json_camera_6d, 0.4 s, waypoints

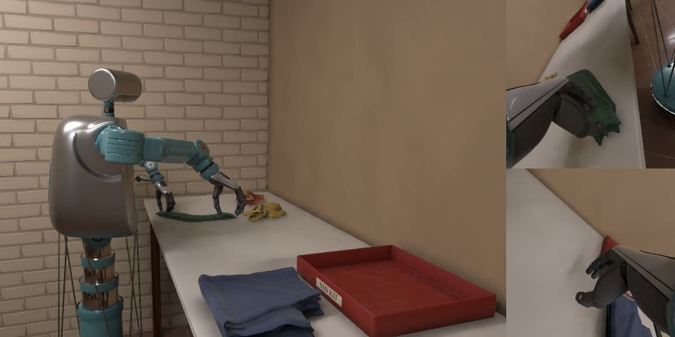R -82 140 1404, 0 99 14, 99 -2 17, 42, tips 16 19 124, 21 75 125, 4 75 125. L -433 196 2078, -1 99 14, -82 -9 56, 33, tips 15 -23 124, 21 -71 126, 4 -71 126. Base. Camera 520, 1 -99 -14
{"right": {"position": [-0.082, 0.140, 1.404], "rotation": [-0.169, -0.136, 0.976, 0.986, -0.022, 0.168], "gripper": 0.042, "thumb": [0.016, 0.019, 0.124], "index": [0.021, 0.075, 0.125], "middle": [0.004, 0.075, 0.125]}, "left": {"position": [-0.433, 0.196, 2.078], "rotation": [-0.566, 0.110, -0.817, -0.824, -0.089, 0.559], "gripper": 0.033, "thumb": [0.015, -0.023, 0.124], "index": [0.021, -0.071, 0.126], "middle": [0.004, -0.071, 0.126]}, "base": [0.000, 0.000, 0.000]}

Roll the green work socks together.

{"right": {"position": [-0.082, 0.140, 1.403], "rotation": [-0.169, -0.137, 0.976, 0.986, -0.022, 0.168], "gripper": 0.042, "thumb": [0.015, 0.019, 0.124], "index": [0.021, 0.075, 0.125], "middle": [0.004, 0.076, 0.125]}, "left": {"position": [-0.432, 0.203, 2.079], "rotation": [-0.567, 0.112, -0.816, -0.824, -0.088, 0.560], "gripper": 0.033, "thumb": [0.015, -0.022, 0.124], "index": [0.021, -0.071, 0.126], "middle": [0.004, -0.071, 0.126]}, "base": [0.000, 0.000, 0.000]}
